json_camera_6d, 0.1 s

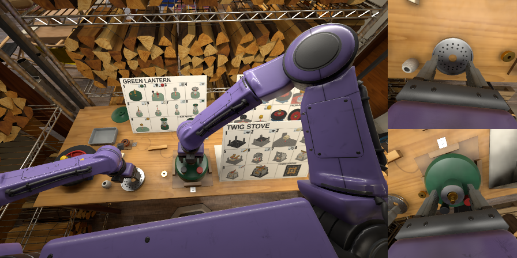R -11 133 635, 0 55 83, 100 3 -2, 70. L -288 215 654, 0 55 84, 100 6 -4, 68. Base. Camera 713, 0 -55 -84
{"right": {"position": [-0.011, 0.133, 0.635], "rotation": [0.030, -0.834, 0.551, 1.000, 0.025, -0.017], "gripper": 0.070}, "left": {"position": [-0.288, 0.215, 0.654], "rotation": [0.073, -0.836, 0.544, 0.997, 0.062, -0.039], "gripper": 0.068}, "base": [0.000, 0.000, 0.000]}

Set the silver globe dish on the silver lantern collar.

{"right": {"position": [-0.012, 0.120, 0.615], "rotation": [0.030, -0.835, 0.550, 1.000, 0.026, -0.016], "gripper": 0.070}, "left": {"position": [-0.287, 0.224, 0.666], "rotation": [0.073, -0.836, 0.544, 0.997, 0.062, -0.039], "gripper": 0.068}, "base": [0.000, 0.000, 0.000]}
